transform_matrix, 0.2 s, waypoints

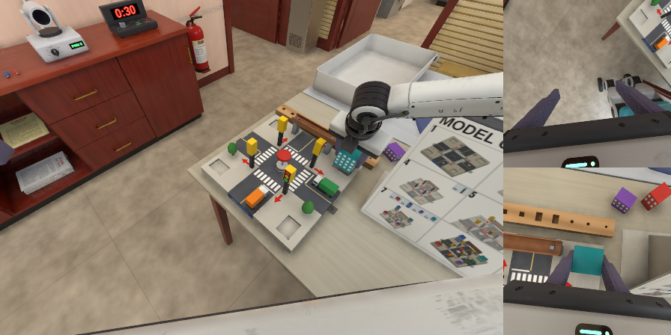R 500 -347 871, 23 -30 -93, -79 -61 0, 56. L 341 334 1163, 0 0 -100, 0 -100 0, 128. Base. Camera 144 -10 1345, 60 -8 -80, -13 -99 0
right matrix: 0.564 -0.793 0.231 0.500 -0.734 -0.610 -0.301 -0.347 0.379 0.000 -0.925 0.871; gripper: 0.056
left matrix: 1.000 0.002 0.000 0.341 0.002 -1.000 0.000 0.334 0.000 0.000 -1.000 1.163; gripper: 0.128
base: 0.000 0.000 0.000

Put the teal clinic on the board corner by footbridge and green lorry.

right matrix: 0.564 -0.793 0.230 0.500 -0.734 -0.609 -0.300 -0.348 0.378 0.000 -0.926 0.867; gripper: 0.052
base: 0.000 0.000 -0.001
